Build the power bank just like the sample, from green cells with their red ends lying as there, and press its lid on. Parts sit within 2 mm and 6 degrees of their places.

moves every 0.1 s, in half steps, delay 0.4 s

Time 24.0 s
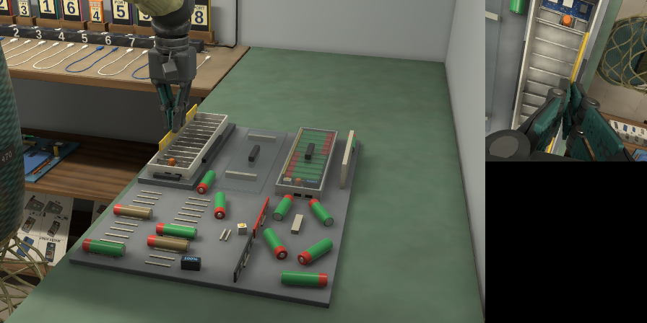C526 R469613527500600499403500525003e436510421

R496512501
R494510502
R496508501
R499508503
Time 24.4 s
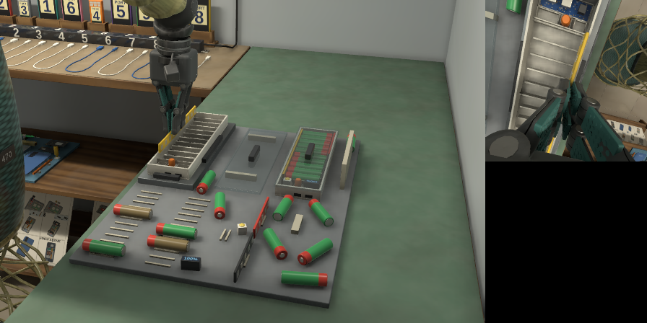C526 R468615527497600499403498524003e437511421

R499506504
R499502504
R499502503502500499500
R500504500504500499500
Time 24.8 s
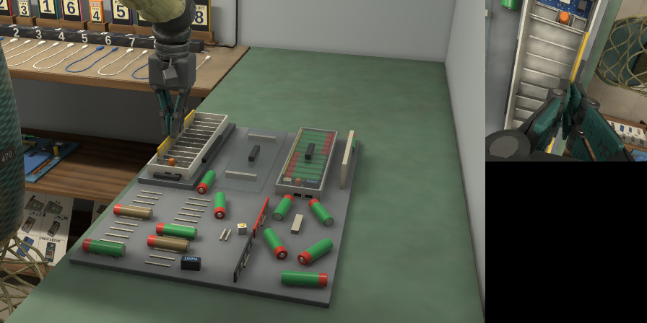C526 R468617527498600499403498524003e438511422

hold
hold
hold
R500500500500500500510
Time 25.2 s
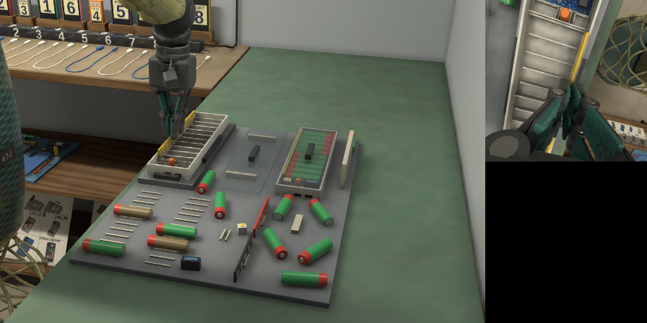C526 R468617528498600500403498524003e438512422

R500500500500500500507
hold
hold
hold
hold
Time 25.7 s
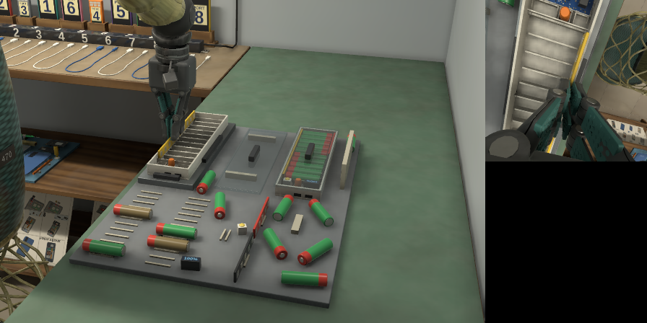C526 R468618528498600501403498524012e438512421

R501488496500500500510
R505476488500502500500e491500480
R512476467500506500500
R522488445500510500500
R528494426500518500500
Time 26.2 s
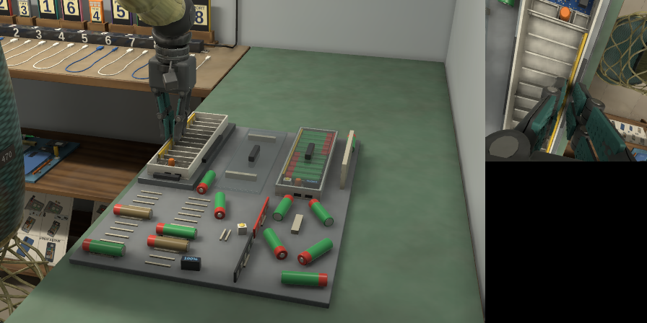C526 R468617528498600501403498524013e437512421

R534498411500528500500e468504435
R541498398500546500500e459502433
R546500388498560501500e451492440
R544498389497570499500e449486452
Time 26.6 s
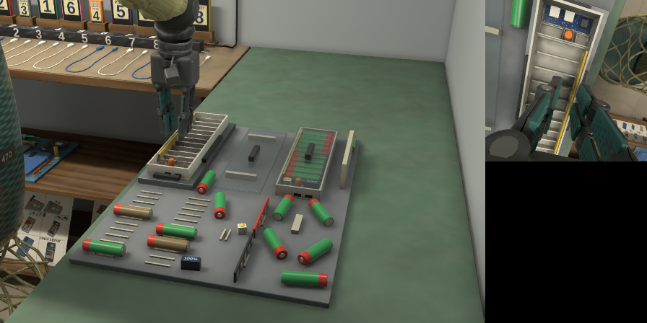C526 R472613518498600501405498530023e433511411

R543498393497576499500e451484459
R545498391496574499500e453484467
R548500388496570499500e459488469
R545500391496558499500e464496467
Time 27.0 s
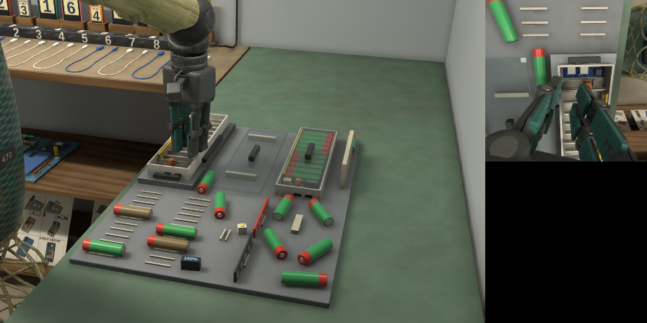C526 R482613492499600502427498569023e423511397

R541500399497542499500e472504467
R535506415497528499500e483510472
R527516434497516499500
R519524460498508501500
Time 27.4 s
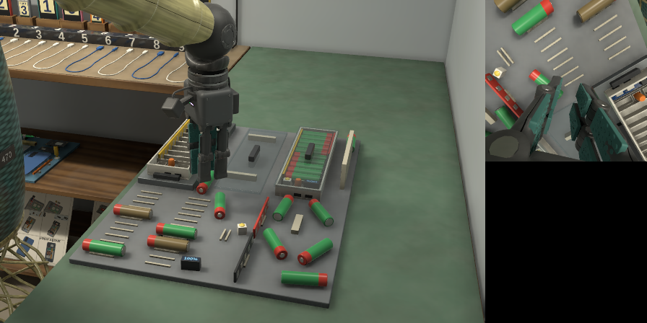C526 R490613471499600501467499594023e414509389

R510526480498504501500
R504516492
hold
hold
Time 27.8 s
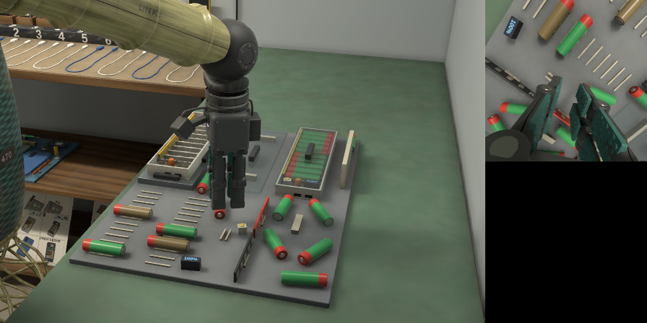C526 R497616454500600501485499599023e411512383

hold
R501510502
R499518503499500498500
R498520501
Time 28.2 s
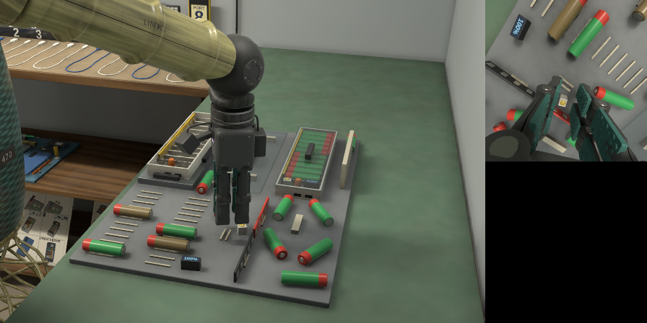C526 R498618452500600500486500599023e412513383

R500516500
R500514500
R501510502
hold
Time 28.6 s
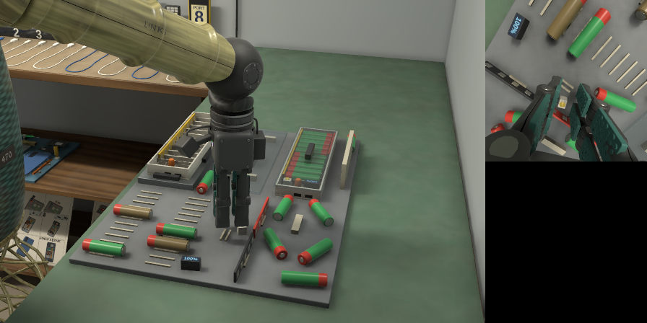C526 R498622452500600500486500599023e413513384

hold
R500500500500500500477
hold
hold
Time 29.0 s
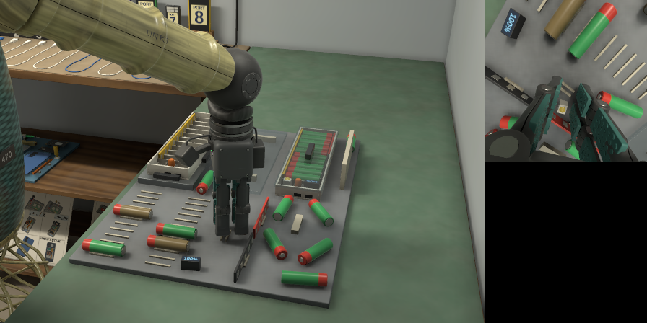C526 R498624452500600500486500599023e414514384

hold
hold
hold
R499486503500496500500e496502493
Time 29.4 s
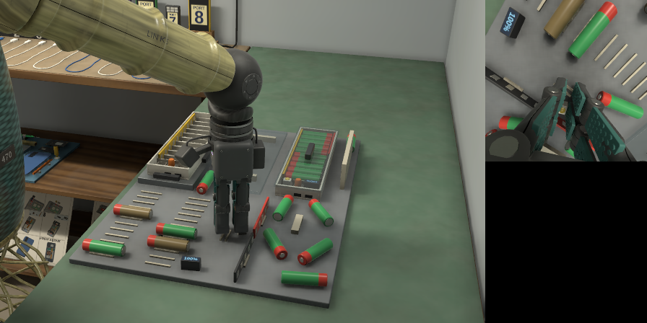C526 R498624452500600500486500599011e414514384

R496472508500490500500e489498493
R487460519499480498500e487492498
R479456534497468497500e488488502
R472464549497448497500e492492502
R468476557499432496500e499502498
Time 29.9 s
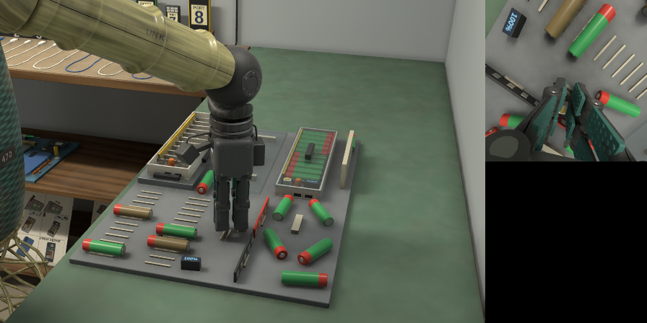C526 R498621453500600500483500598011e413514383

R469488552500424494500e503512489
R472494545500424494500e505520482
R474498538500424494500e505526477
R478500535502424493500e507532475
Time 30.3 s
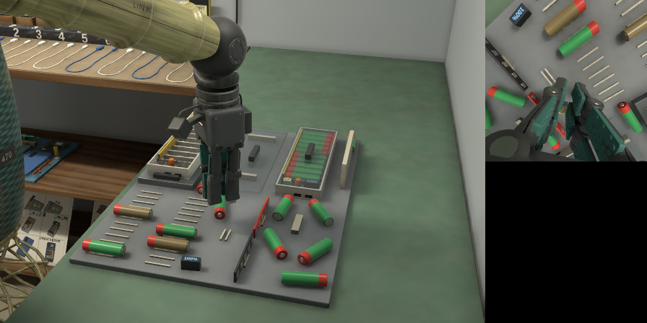C526 R492613462504600499448503585011e411512383

R481500533504424494500e508534472
R481502531504422494500e510538472
R483500531504422494500e510542472
R481502531505424496500e513544475
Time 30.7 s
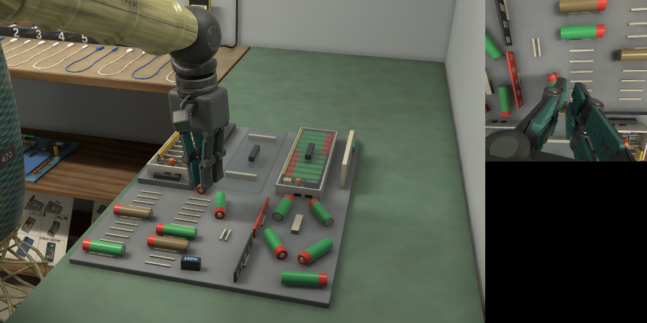C526 R486612471509600502409507542011e412517379

R481502531507424496500e515544476
R481500533507422496500e519546479
R480500536508422498500e525546486
R479500538506424500500e532546494
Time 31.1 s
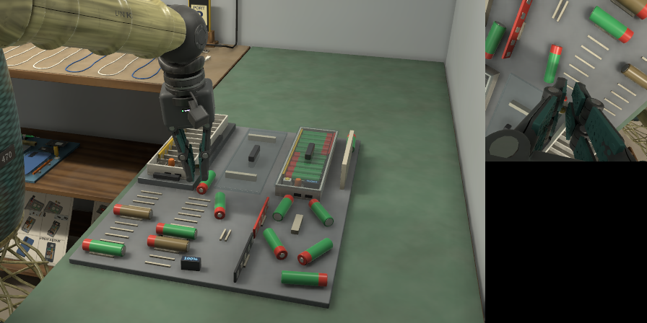C526 R482613479508599512403511478011e415526374

R475500546506424500500e539542504
R469502554507424502500e545538515
R467506559507436502500e546530525
R469512559505452503500e543520528
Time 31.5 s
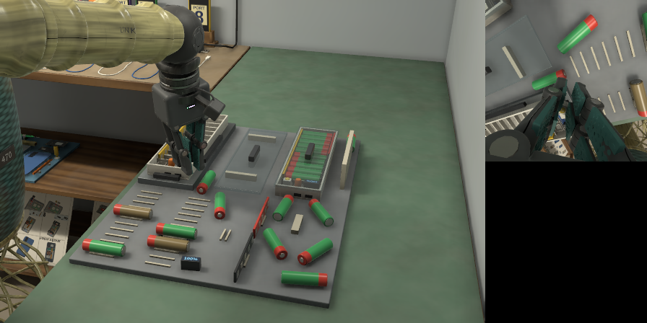C526 R478613486502598519427514433011e420535371

R478518541504468501500e532518521
R487522523503482501500e523518512
R495514510503492501500
hold
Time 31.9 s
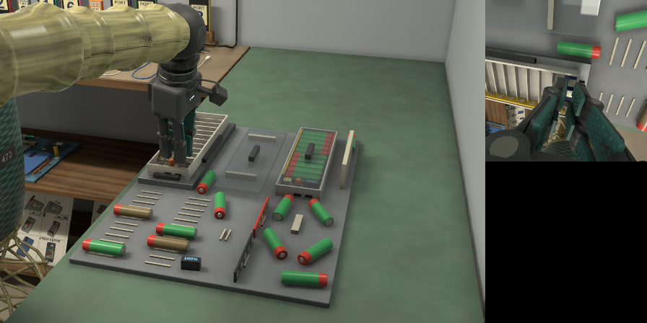C526 R471614498491597521466517408011e430541376

R500500500
hold
hold
R500504500
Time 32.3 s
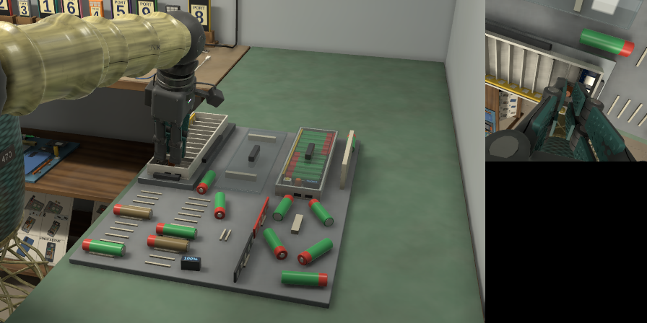C526 R469617501488597522474518405011e433544378

R501508497502500499500
R502508499
R501506502502500499500
R499504503
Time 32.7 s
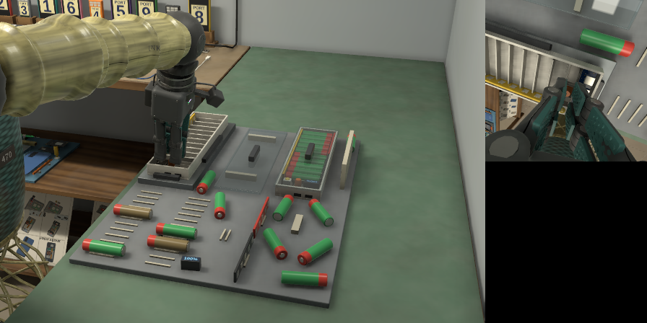C526 R469618501489597522474518405011e433544377

R500504500
R501504497
R504502499497500499500
R500502500487500494500
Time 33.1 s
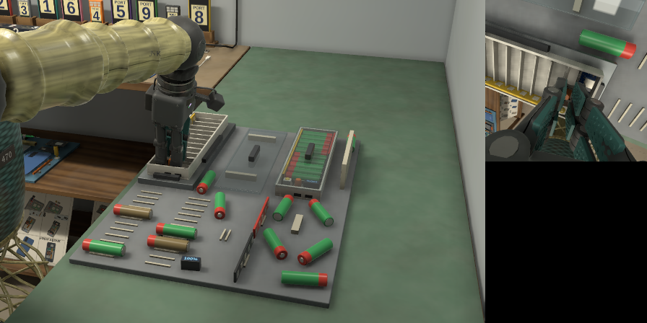C526 R469619501489597523474520405011e433545377

R499502503477500488500
R497502505472500486500
R497502505472498486500
R499502503482500491500
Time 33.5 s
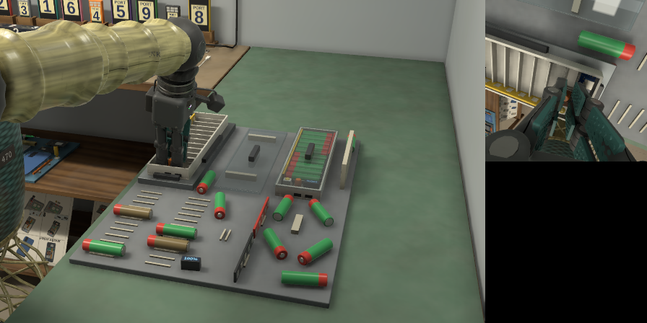C526 R470620501492598518474515405011e433543378

hold
R501500497
hold
R501500497497500499510
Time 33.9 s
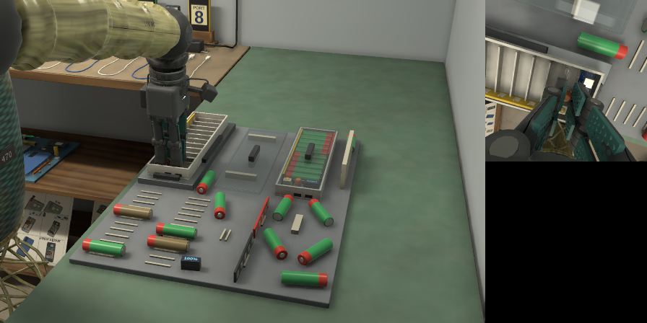C526 R469620502500600502475502403011e435532389

R501500497497500499506e502504499
hold
hold
hold
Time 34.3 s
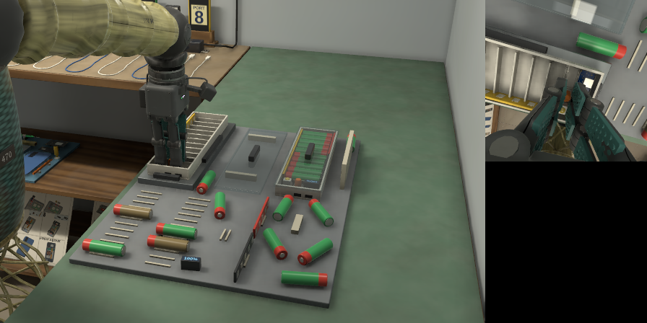C526 R469620502501600502475502403018e435532389

hold
R500488500
R499474498501498502506
R502470480
R507476456
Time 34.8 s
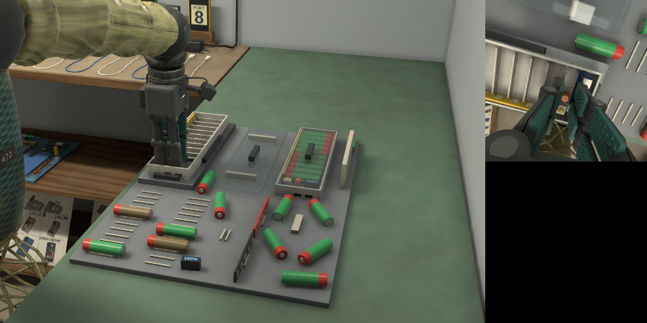C526 R469620502501600502475502403017e435532389

R509488432e461512445
R511496417498498501500e456522435
R514498401498496501500e447528427
R517498391497494499500e439530423
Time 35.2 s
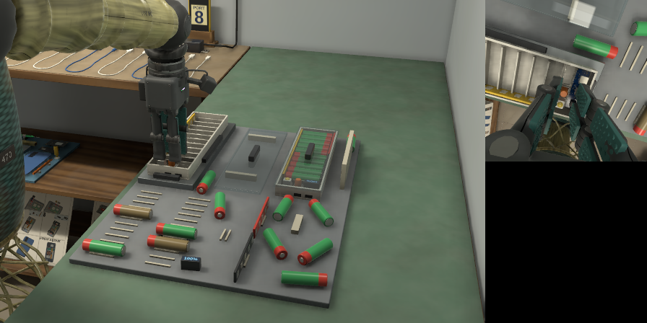C526 R470614497500600502476502403023e431531385

R517500385497492499500e436532426
R515502386498492501500e436536432
R517500385496492501500e435534437
R517498385496492499500e436532445
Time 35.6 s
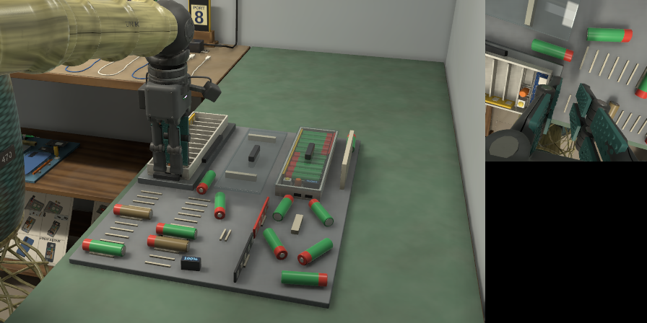C526 R473614479500600502478502402023e419537369

R516500394497494499500e440530452
R515502403498496501500e447528460
R514508420e461524471
R510518440498498501500e472522478
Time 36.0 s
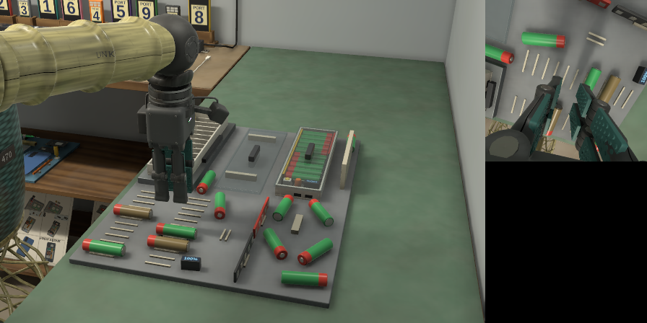C526 R476614453500600501484501401023e404545354

R507524462497498499500e485518486
R503522482e493514492
R503512495
R502504499
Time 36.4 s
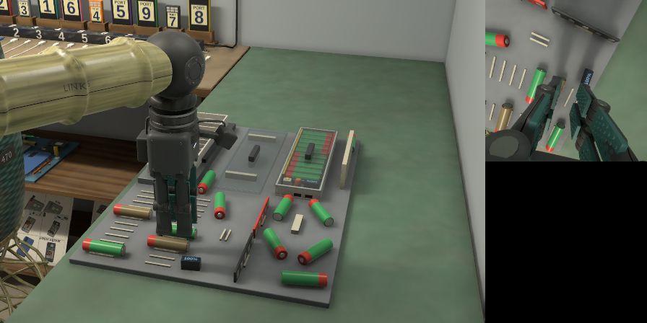C526 R479615433499600501487501401023e395551347

hold
hold
R499506503
R501514502
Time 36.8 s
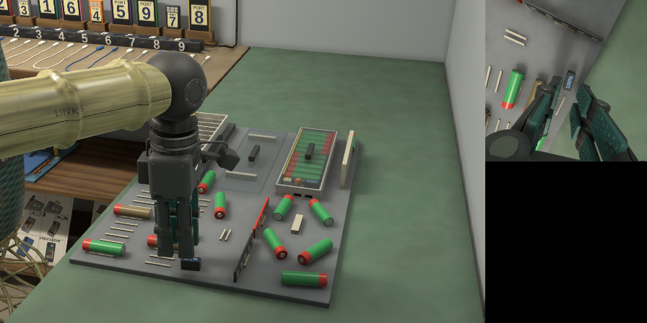C526 R480619429500600500487500401023e394553346

R501518502
R500518500
R500514500
R500510500
hold
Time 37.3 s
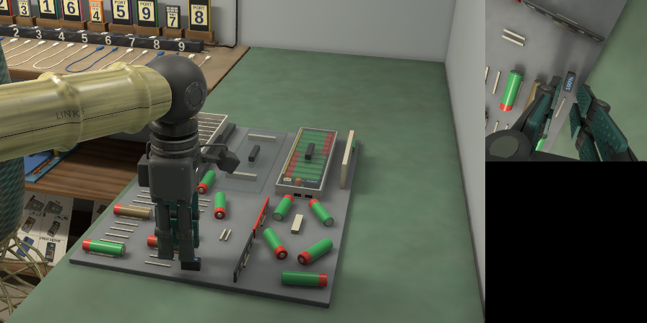C526 R480621429500600500487500401023e394554346

hold
R499498503500500500477
hold
R501500502
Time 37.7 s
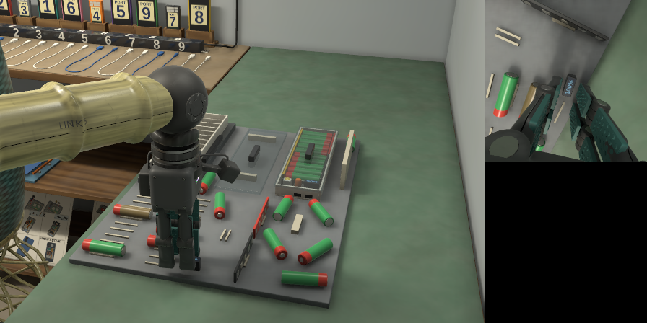C526 R480624429500600500487500401023e394554345

hold
hold
hold
R501486502500504500500
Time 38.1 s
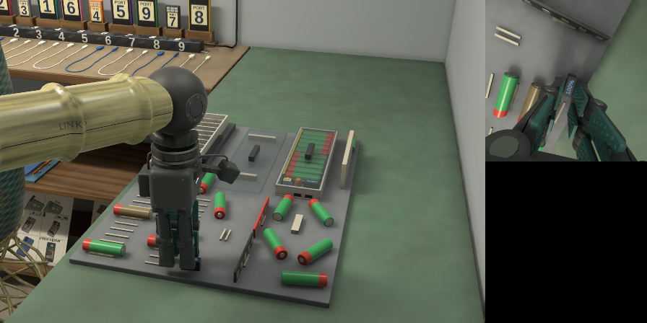C526 R480624429500600500487500401011e395554346

R500470506500508500500
R499460523498518501500
R498456540498530501500e523468524
R500460559496550499500e531460532
R499472570496566499500e541452543
